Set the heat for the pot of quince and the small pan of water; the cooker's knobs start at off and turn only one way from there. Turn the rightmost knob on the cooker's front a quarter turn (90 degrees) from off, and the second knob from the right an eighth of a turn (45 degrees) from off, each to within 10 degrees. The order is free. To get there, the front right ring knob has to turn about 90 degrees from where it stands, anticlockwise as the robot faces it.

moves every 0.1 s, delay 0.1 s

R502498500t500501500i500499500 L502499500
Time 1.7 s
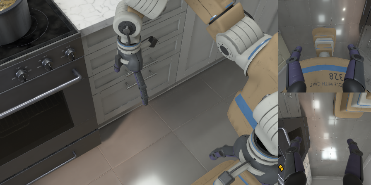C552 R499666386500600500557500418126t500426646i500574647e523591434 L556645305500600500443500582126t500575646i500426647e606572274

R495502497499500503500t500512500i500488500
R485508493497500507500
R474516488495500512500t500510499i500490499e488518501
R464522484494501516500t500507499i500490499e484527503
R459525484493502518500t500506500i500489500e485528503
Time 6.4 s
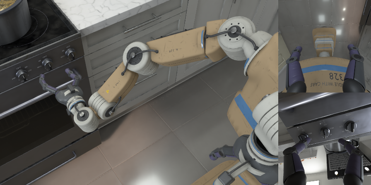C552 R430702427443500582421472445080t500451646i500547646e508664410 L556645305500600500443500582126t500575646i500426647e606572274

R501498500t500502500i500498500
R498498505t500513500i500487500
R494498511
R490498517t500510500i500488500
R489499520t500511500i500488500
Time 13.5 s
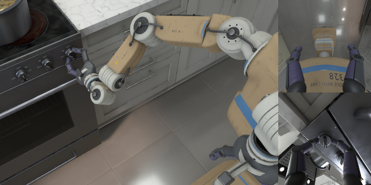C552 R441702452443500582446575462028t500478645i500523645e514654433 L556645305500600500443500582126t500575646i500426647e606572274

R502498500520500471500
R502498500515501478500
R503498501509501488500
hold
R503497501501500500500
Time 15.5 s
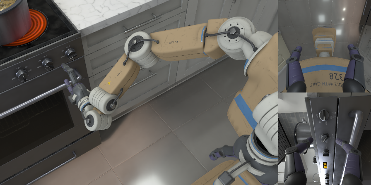C552 R439702427443500582493600495063t500460646i500540646e509661418 L556645305500600500443500582126t500575646i500426647e606572274

hold
hold
hold
R502498501
hold
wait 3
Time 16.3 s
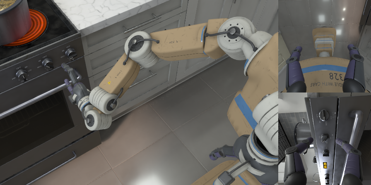C552 R439702427443500582493600495063t500460646i500540646e509661418 L556645305500600500443500582126t500575646i500426647e606572274

hold
hold
hold
hold
hold
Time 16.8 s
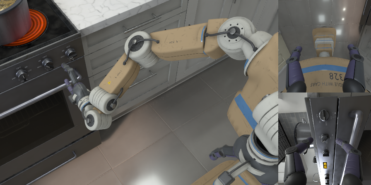C552 R439702427443500582493600495063t500460646i500540646e509661418 L556645305500600500443500582126t500575646i500426647e606572274

done
